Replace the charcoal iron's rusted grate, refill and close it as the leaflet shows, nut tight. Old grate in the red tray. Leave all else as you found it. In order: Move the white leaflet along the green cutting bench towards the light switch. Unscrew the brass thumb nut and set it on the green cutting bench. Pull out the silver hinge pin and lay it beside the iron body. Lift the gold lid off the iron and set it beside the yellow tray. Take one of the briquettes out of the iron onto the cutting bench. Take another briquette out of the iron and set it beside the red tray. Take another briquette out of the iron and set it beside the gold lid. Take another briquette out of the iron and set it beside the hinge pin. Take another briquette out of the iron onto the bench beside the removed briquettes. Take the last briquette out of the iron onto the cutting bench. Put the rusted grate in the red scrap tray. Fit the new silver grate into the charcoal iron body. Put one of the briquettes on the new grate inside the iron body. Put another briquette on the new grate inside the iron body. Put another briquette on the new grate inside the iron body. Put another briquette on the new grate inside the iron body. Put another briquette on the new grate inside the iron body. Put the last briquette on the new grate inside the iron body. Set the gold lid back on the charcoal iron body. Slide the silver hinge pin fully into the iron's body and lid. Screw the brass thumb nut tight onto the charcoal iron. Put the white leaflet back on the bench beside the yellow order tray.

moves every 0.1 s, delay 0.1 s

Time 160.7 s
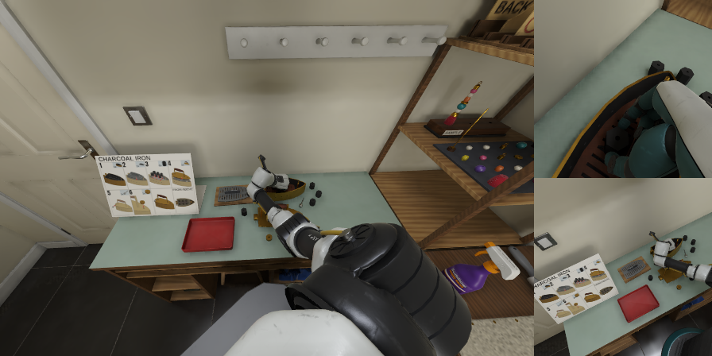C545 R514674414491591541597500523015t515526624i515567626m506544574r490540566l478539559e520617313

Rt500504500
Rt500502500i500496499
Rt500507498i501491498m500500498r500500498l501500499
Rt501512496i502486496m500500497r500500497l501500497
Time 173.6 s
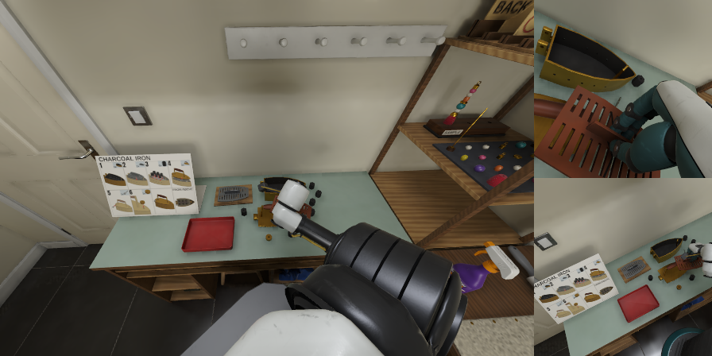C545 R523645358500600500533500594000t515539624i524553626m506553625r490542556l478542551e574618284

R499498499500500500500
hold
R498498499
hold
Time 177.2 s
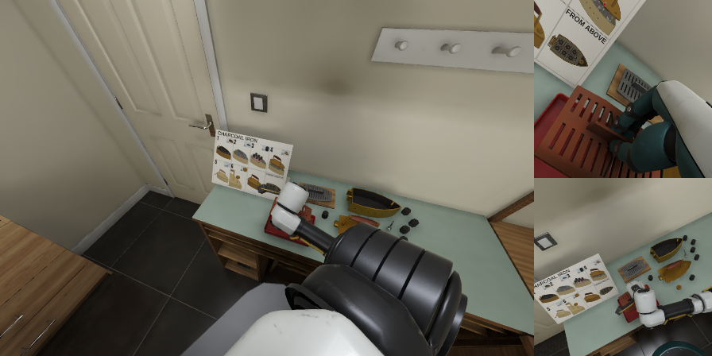C545 R523645357500600500533500594000t515539624i524553626m506554625r490542556l478542551e573619283

R498515499
R499529499
R500538499
R501542498
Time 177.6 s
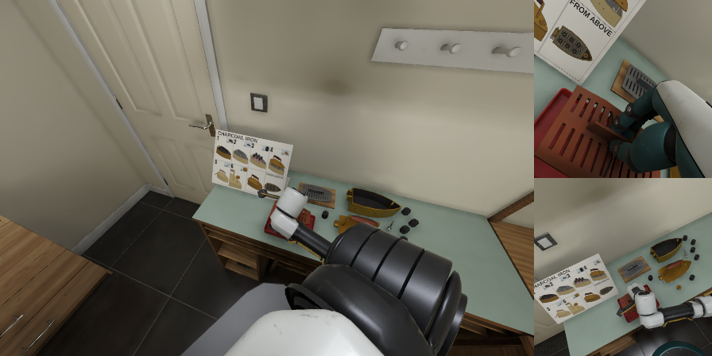C545 R523655357500600500533500594000t515539624i524553626m506554625r490542556l478542551e570622277

R501541498500500500500
R500531499
R499521500
R499509500
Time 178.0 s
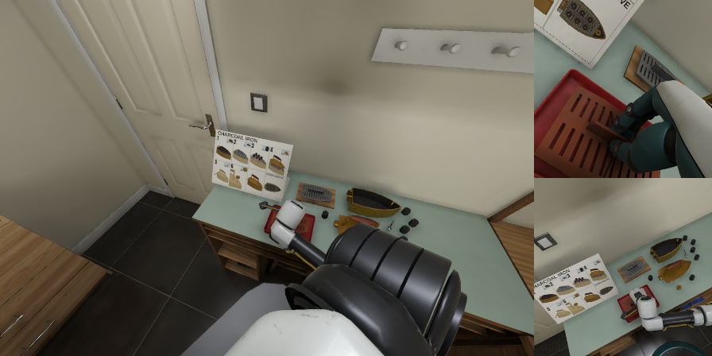C545 R523669357500600500533500594000t515539624i524553626m506554625r490542556l478542551e566624271

hold
R499498499
hold
hold
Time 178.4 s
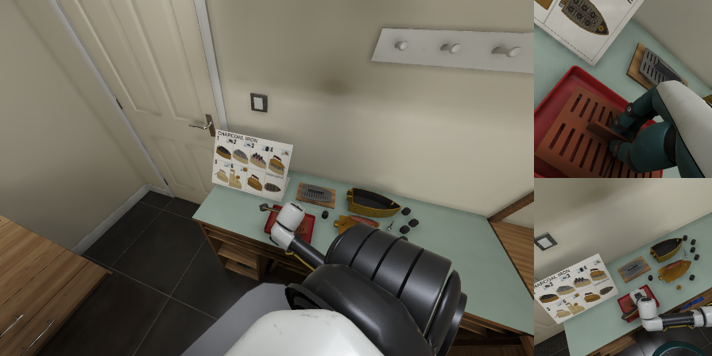C545 R523670357500600500533500594000t515539624i524553626m506554625r490542556l478542551e565625270

hold
hold
R499497500
R499496500
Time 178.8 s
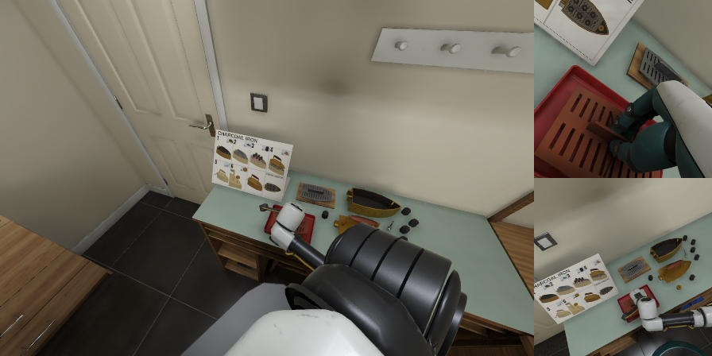C545 R523670357500600500533500594000t515539624i524553626m506554625r490542556l478542551e566625270

hold
hold
hold
R501504504504502497500
R503511507507504495500
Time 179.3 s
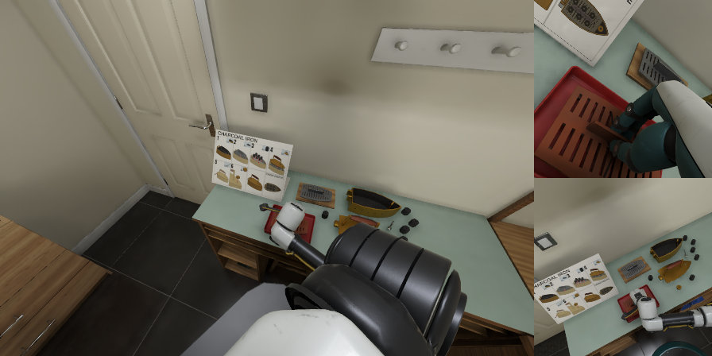C545 R523670357500600500533500594000t515539624i524553626m506554625r490542556l478542551e565625270

R502517506507504495500
R500518503
R499516500
R499511500
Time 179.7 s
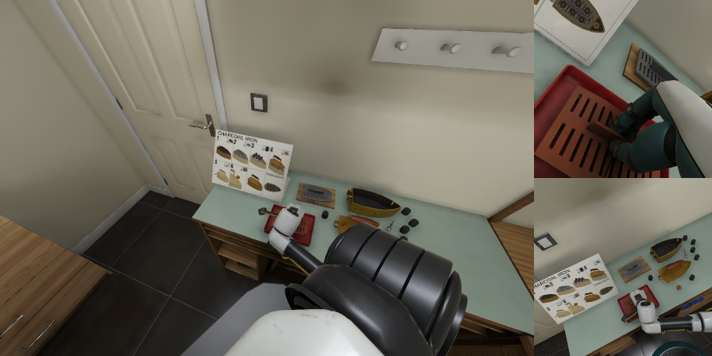C545 R525677360505600507537491593000t515539624i524553626m506554625r490542556l478542551e560627267

R499504500
hold
hold
R499499499t501513496i498493498m500494497r500501500
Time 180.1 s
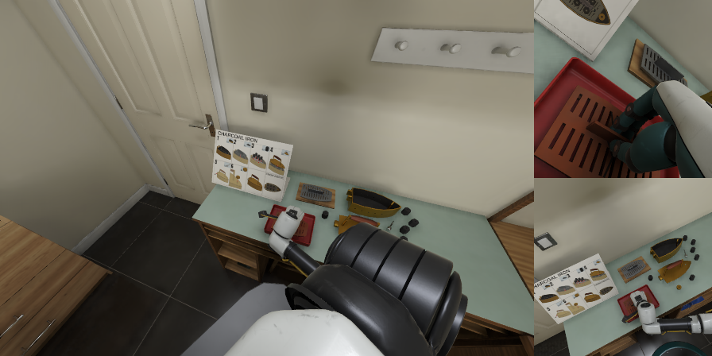C545 R525679360505600507536491593000t515539624i524553626m507554625r490543556l478542551e559627267

Rt500504499i500498499m500498499
Rt500499500i500501500m500501500r500499500
Rt500497500i500504500m500503500r500499500
Rt500495500i500506500m500505500
Rt500492500i500510500m500508500r500500503l501498502
Rt500495500i500507499m500506500r500499504l501497503
